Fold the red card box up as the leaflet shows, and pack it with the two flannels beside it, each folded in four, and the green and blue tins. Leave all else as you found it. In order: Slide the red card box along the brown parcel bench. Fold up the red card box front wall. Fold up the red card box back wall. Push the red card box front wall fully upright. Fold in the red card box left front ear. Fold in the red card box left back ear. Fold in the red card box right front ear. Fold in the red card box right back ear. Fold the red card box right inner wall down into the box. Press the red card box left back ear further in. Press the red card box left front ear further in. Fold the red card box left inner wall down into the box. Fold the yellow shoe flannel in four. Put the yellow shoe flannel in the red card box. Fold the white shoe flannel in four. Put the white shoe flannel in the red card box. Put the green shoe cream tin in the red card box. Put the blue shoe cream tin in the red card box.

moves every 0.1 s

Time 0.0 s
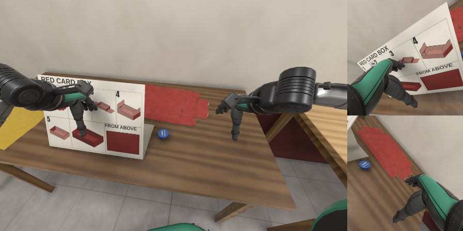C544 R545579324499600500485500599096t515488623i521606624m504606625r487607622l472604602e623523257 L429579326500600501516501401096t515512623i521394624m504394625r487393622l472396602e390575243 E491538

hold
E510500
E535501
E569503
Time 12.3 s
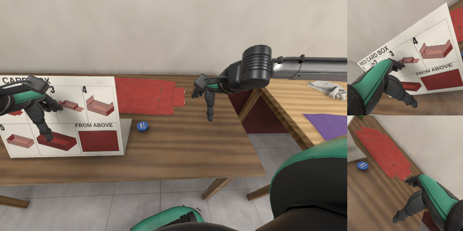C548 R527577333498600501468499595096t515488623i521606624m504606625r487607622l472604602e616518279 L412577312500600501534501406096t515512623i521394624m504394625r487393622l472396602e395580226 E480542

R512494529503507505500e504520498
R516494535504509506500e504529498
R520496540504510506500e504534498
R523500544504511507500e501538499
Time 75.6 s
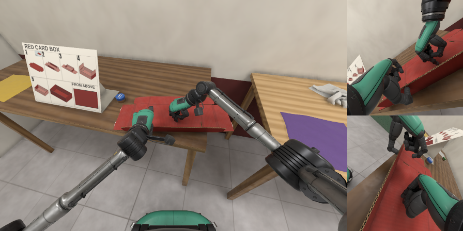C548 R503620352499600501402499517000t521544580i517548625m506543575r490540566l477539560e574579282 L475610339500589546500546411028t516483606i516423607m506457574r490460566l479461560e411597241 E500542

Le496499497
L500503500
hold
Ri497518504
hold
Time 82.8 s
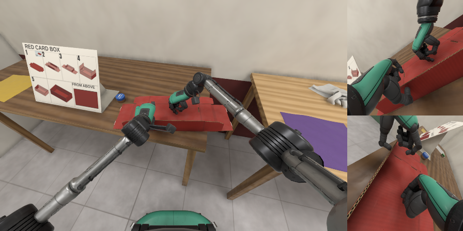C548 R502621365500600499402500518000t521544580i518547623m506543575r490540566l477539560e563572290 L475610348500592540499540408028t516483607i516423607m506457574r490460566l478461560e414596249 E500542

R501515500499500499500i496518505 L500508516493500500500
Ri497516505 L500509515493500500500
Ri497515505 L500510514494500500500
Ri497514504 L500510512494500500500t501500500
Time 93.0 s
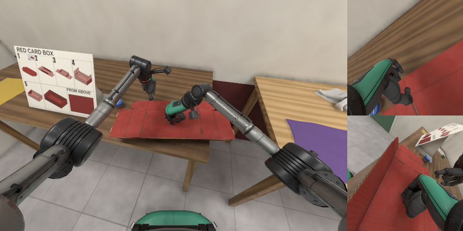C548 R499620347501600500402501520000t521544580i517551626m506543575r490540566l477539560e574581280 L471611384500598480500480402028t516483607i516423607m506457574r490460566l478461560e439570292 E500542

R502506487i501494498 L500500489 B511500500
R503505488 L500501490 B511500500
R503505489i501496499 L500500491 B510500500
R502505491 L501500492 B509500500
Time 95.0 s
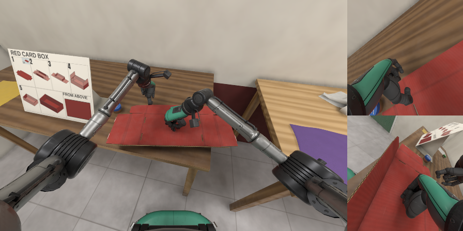C548 R499620338501600499402501519000t521544580i518546624m506543575r490540566l477539560e578583275 L471612376500598480500480402028t516483607i516423607m506457574r490460566l478461560e434575286 E500542

R502510500i499505502
R504513500
R505514500i498507502
R505515500
R505516500
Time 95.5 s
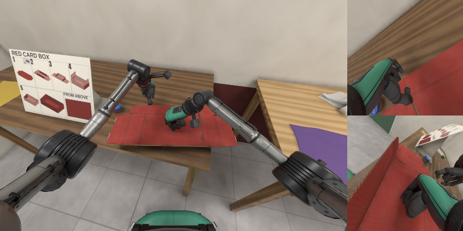C548 R499621339500600500402500519000t521544580i518545623m506543575r490540566l477539560e578583275 L471612376500598480500480402028t516483607i516423607m506457574r490460566l478461560e434575287 E500542

R505517500
hold
hold
R506517500 L502511505
Ri498508503 L503521507499501500500
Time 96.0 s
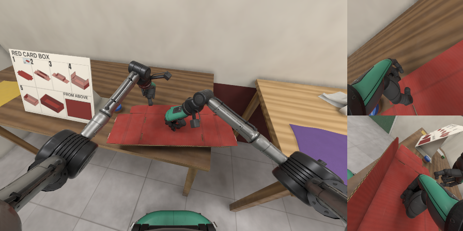C548 R499621339499600500402499519000t521544580i518545623m506543575r490540566l477539560e578583275 L472614377500598480499480402028t516483607i516423607m506457574r490460566l478461560e435576287 E500542

Ri498509503 L504525507
Ri498510503 L503522507500501500500
L502514505500501500500
Ri498511503 L501506503
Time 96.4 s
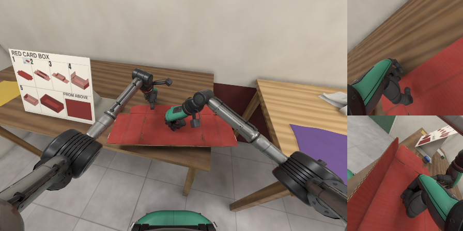C548 R499620339499600500402499519000t521544580i518545624m506543575r490540566l477539560e578583275 L473622378500598479498479402028t516483607i516423607m506457574r490460566l478461560e438576288 E500542

hold
Ri498512503 L500501502
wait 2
Ri498512503
L500500503
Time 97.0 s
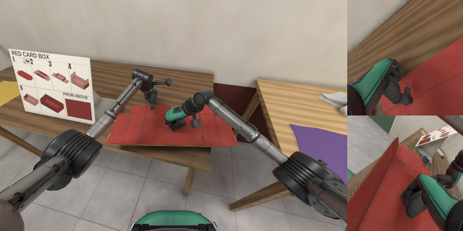C548 R499621339499600500402499519000t521544580i518546624m506543575r490540566l477539560e578583275 L473622379500598479498479402028t516483607i516423607m506457574r490460566l478461560e438576288 E500542

Ri498513503
hold
hold
Ri497514504 L501503502
L501506502
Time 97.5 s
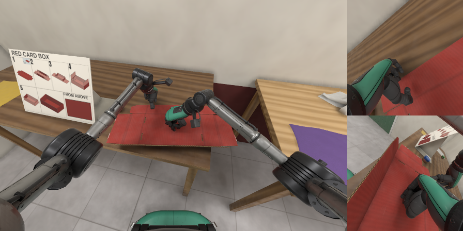C548 R499620339499600500402499519000t521544580i517546624m506543575r490540566l477539560e578583275 L473622379500598479498479402028t516483607i516423607m506457574r490460566l478461560e438575288 E500542

L500509502
Ri497515504 L500510502
R504518500 L500508502
L500505502
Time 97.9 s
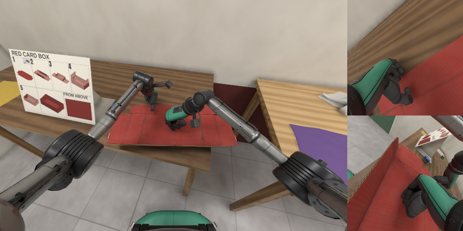C548 R499620339499600500402499519000t521544580i517547624m506543575r490540566l477539560e578583275 L473625379500598479498479402028t516483607i516424607m506457574r490460566l478461560e438576288 E500542

Ri498513503
Ri497514503 L500503501
Ri497514504
hold
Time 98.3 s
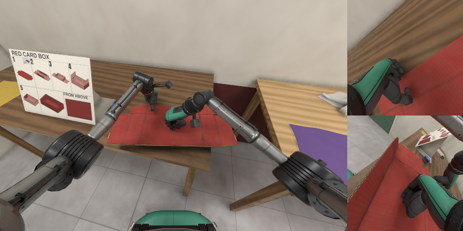C548 R499620339499600500402499519000t521544580i517547624m506543575r490540566l477539560e578583275 L473625379500598480498480402028t516483607i516424607m506457574r490460566l478461560e438576287 E500542

hold
Ri497514504
Ri498512503 L500503502i499500501
hold
Ri497513504
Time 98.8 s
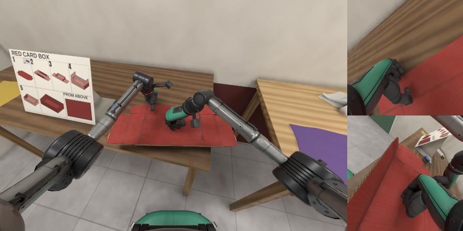C548 R499620339499600500402499519000t521544580i517547624m506543575r490540566l477539560e578583275 L473625379500598480498480402028t516483607i516424607m506457574r490460566l478461560e438576288 E500542

Ri497514504
Ri497514504
Ri497513503 L500504501501500500500
L500504501503500500500
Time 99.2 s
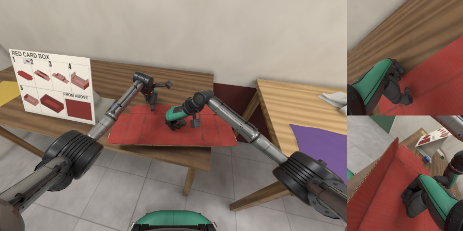C548 R499620339499600500402499519000t521544580i517547624m506543575r490540566l477539560e578583276 L473625379500598480498480402028t516483607i516424607m506457574r490460566l478461560e438577287 E500542

Ri497513503 L500504501505500500500
Ri497514504 L500504501506500500500
Ri497516504 L500504501507500500500
Ri498513504 L500504501506500500500
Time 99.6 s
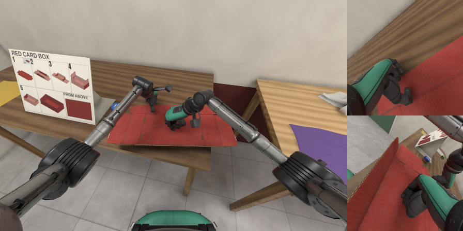C548 R499620339499600500402499519000t521544580i517547624m506543575r490540566l477539560e578583276 L473625379500600490498490400028t516483607i516424608m506457574r490460566l478461560e435580283 E500542

Ri498512503 L500503502504500500500
Ri498510503 L500503502i499499501
Ri498509503
Ri498508503
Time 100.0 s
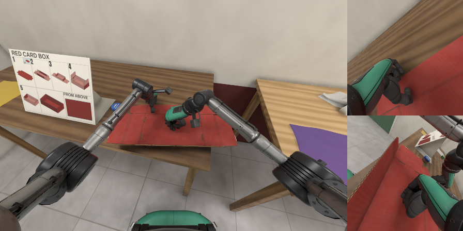C548 R499621339499600500402499519000t521544580i517547623m506543575r490540566l477539560e578583275 L473625379500600494498494400028t516483607i516424608m506457574r490460566l478461560e434582282 E500542

Ri499506503 Li499498501
hold
Ri499504502
Ri499504501
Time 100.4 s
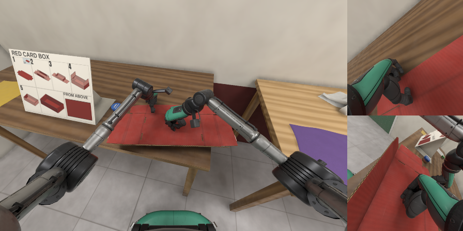C548 R499621339499600500402499519000t521544580i518545624m506543575r490540566l477539560e578583275 L473625379500600494497494400028t516483607i516424608m506457574r490460566l478461560e434582282 E500542

Ri499506501
Ri499507502 Li499497501
Ri498508502
Ri499505502 L500503501
Ri498509503 L500502500
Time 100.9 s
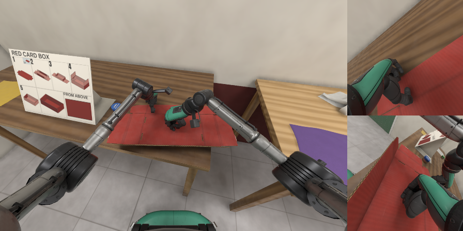C548 R499621339499600500402499519000t521544580i518546623m506543575r490540566l477539560e578583275 L473625379500600495497495400028t516483607i516424608m506457574r490460566l478461560e434582282 E500542

Ri499502501 L500502499
Ri499506502 L500503498
Ri500500501 L500503498
Ri499504502 L500503497i500501500
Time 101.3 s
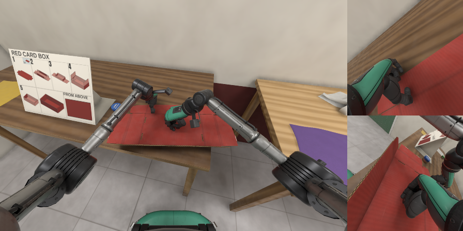C548 R499621339499600500402499519000t521544580i518545623m506543575r490540566l477539560e578583275 L473625378500600495497495400030t516483607i516421608m506457574r490460566l478461560e433583281 E500542

Ri500499500 L500503497
Ri500499500 L500503498
L500502498i500502500
Ri500499499 L500502497
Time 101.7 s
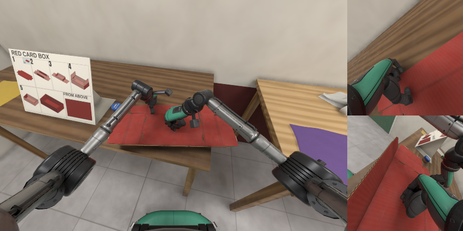C548 R499621339500600500402500519000t521544580i518542622m506543575r490540566l477539560e578583275 L473625376500600494497494400029t516483607i516422608m506457574r490460566l478461560e433583280 E500542

Li500502500
L501503500
Ri500501501 Li500503500
R507516499 L501502500
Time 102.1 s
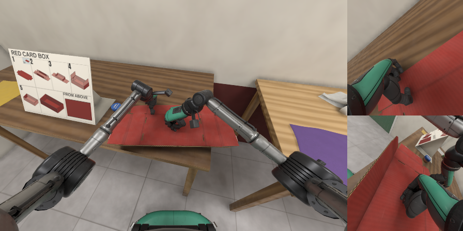C548 R499621339500600500402500519000t521544580i519539620m506543575r490540566l477539560e578583275 L473625376500600494498494400029t516483607i516423607m506457574r490460566l478461560e432584279 E500542

R507516499i500501502
Ri499503502
R507516499i499503502
Ri500501500 Li500503500
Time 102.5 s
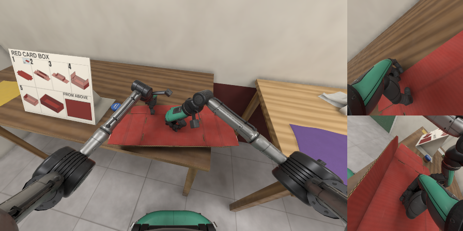C548 R499621339501600500402501519000t520542581i519537620m506543575r490540566l477539560e578583275 L472625376500600494498494400029t516483607i516423608m506457574r490460566l478461560e432584280 E500542

Ri500502500
R505512500i499503501
R505504499i499504501
R505499499500500501500i498508503
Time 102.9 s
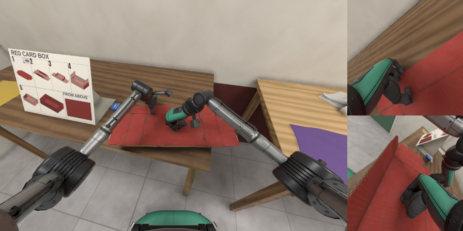C548 R500621338501600499402501519000t521543580i519538620m506543575r490540566l477539560e579583275 L473625375500600494498494400028t516483607i516424607m506457574r490460566l478461560e432584279 E500542

R504498499501500505500i498509504 Lt500499500i500502500
R503498499502501508500i498507503
R503499499502501509500 Li500501500
R503500500502500510500
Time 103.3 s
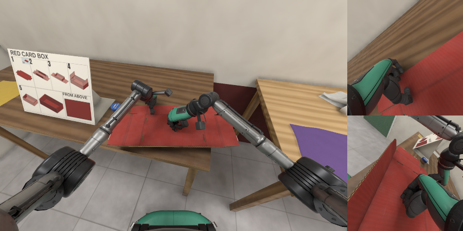C548 R501620338491600501402491520000t521544580i518546623m506543575r490540566l477539560e581585271 L472625375500600494498494400027t516482607i516425607m506457574r490460566l478461560e432584279 E500542

R503501500502500511500
R504500499502500510500i500501501 Li500500501
R504500499502500509500i499503502
R503501499502500509500i500501501 Li500499501
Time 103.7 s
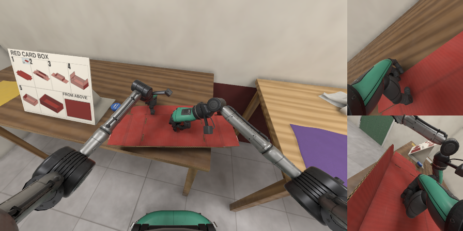C548 R502620338477597505405476519000t521544580i517549625m506543575r490540566l477539560e584587266 L473625375500600494498494400027t516482607i516425607m506457574r490460566l478461560e432584279 E500542

R503501500501500508500
R503501500501500505500
Li499498501
R500500500
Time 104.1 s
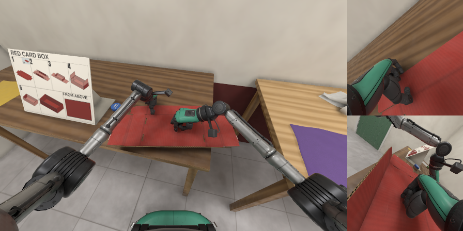C548 R503620338469595506407468519000t521544580i517548625m506543575r490540566l477539560e585589263 L473625375500600494498494400027t516482607i516425607m506457574r490460566l478461560e432584279 E500542

hold
hold
R500504500
R500509500 Li499497501
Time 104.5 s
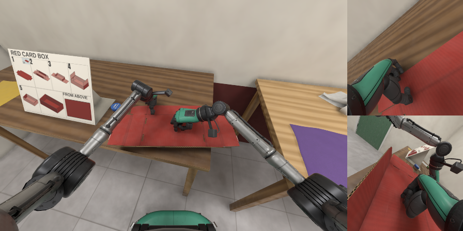C548 R502621338469595506407468519000t521544580i517548624m506543575r490540566l477539560e585589263 L473625375500600494498494400027t516482607i516424607m506457574r490460566l478461560e432584279 E500542

R500514500i500499500
R501518500
R501519499i499501500
R501518500i499502501 Li500499501
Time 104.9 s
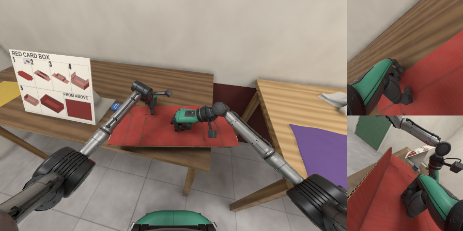C548 R502621339467594507408466519000t521544580i518546624m506543575r490540566l477539560e584589264 L473625376500600494498494400028t516482607i516423608m506457574r490460566l478461560e432584280 E500542

R501517500
Li500500501
R501517500
R501516500
hold
hold
Ri499503501
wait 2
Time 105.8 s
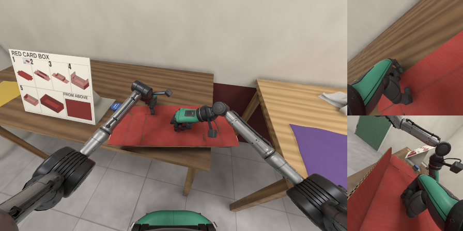C548 R502621339467594507408467519000t521544580i517546624m506543575r490540566l477539560e584589264 L473625376500600494498494400028t516482607i516423608m506457574r490460566l478461560e432584280 E500542

Ri499504501 L504500505
L508498507498500500500
Ri499505501 L511497507496499501500
Ri499504501 L512498505494499501500i500501499
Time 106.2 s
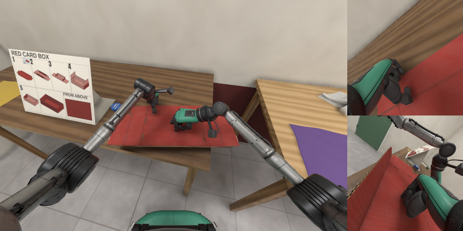C548 R502621339467594507408467519000t521544580i518546624m506543575r490540566l477539560e584589263 L475624377499600491498491400028t516482607i516423609m506457574r490460566l478461560e435582282 E500542

L512499503493499500500
L512499501493499500500
L511500500494499500500
L509500499495500500500
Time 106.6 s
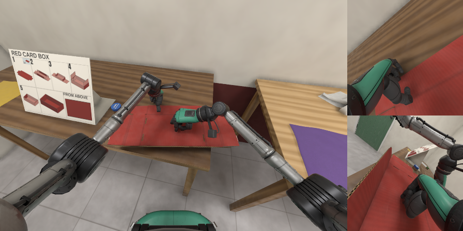C548 R502621339467594507408467519000t521544580i518546624m506543575r490540566l477539560e584589263 L481624376499598482500482402027t516482607i516424608m506457574r490460566l478461560e441578286 E500542

L505501499497500500500
L501501501
hold
hold
hold
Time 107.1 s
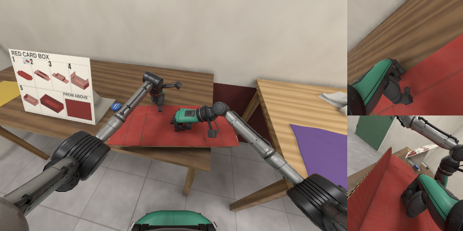C548 R502621339467594507408467519000t521543580i518546624m506543575r490540566l477539560e584589263 L482624376499598480500480402027t516482607i516424608m506457574r490460566l478461560e443577287 E500542

Ri499505502 L500504502
L501506503
Ri499506502
Ri499507502 L500503502
hold
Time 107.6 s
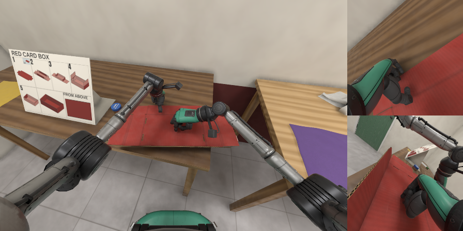C548 R502621339467594507408467519000t521544580i517547624m506543575r490540566l477539560e584589264 L482625376499598480500480402027t516482607i516424607m506457574r490460566l478461560e443577287 E500542

Ri499507502
Ri498508502 Li500499501
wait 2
R500515500i498509502
L500503501
Ri498508502 L500503500
L500503499
hold
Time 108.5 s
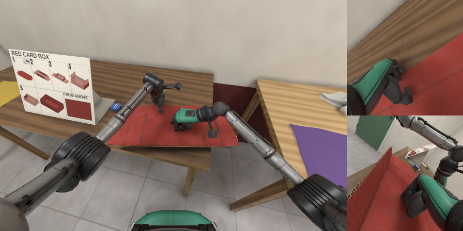C548 R502621339468594507408467519000t521544580i517547624m506543575r490540566l477539560e585589263 L482624376499598480500480402028t516482607i516423608m506457574r490460566l478461560e443577287 E500542

Ri498509502 L499504500i500499500
L499504499
R500516500 L499503499
L499503499i500501501
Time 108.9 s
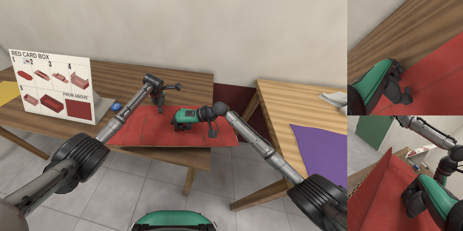C548 R502621339467594507408467519000t521544580i517548624m506543575r490540566l477539560e584589263 L482625375499598480500480402028t516482607i516422607m506457574r490460566l478461560e442578286 E500542

Ri498509502 L499503499
Ri498510502 L499504499
Ri498511502 L499504499i500503500
L499504498i500504500
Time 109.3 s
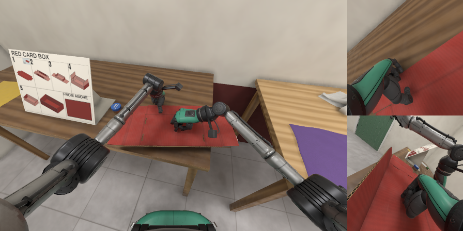C548 R502621339467594507408467519000t521544580i517548624m506543575r490540566l477539560e584589263 L482624375499598480500480402029t516482607i516421608m506457574r490460566l478461560e442578286 E500542

Ri498512502 L499504498
L499502502499500500500i500506500
Ri498512502 L499503502i501507500
Ri498513502 Li501507499
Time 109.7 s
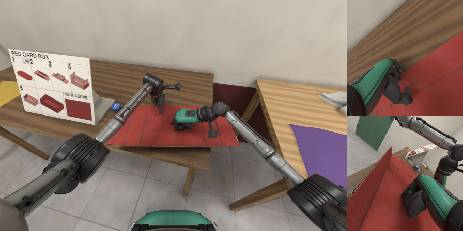C548 R502621339467594507408467519000t521544580i517549625m506543575r490540566l477539560e584589263 L482624375499598480500480402028t516482607i516422608m506457574r490460566l478461560e442578286 E500542

hold
Ri498513502
Ri498513502 Li501507499
Ri498513502 L499504500
R499515500499500498500 L499503500498500500500i501507498
L499501499i501507498
L499499499
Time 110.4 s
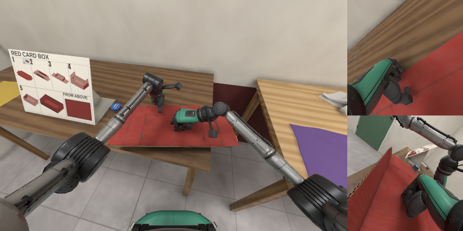C548 R502621338467594507408466519000t521544580i517550625m506543575r490540566l477539560e584589263 L482624375499598479500479402028t516482607i516422608m506457574r490460566l478461560e442578286 E500542

L499498499i501508498
L500497499
L500497499
L500497499
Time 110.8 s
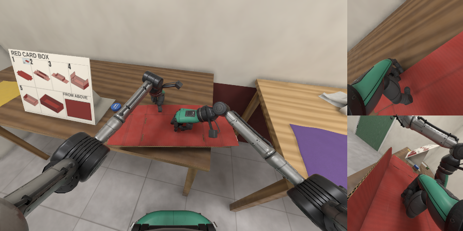C548 R502621338467594507408467519000t521544580i517550625m506543575r490540566l477539560e585589263 L482622374499598479500479402028t516482607i516422608m506457574r490460566l478461560e442577286 E500542

L500497499i501509497
L500497499i501510497
L500497499
L500497499
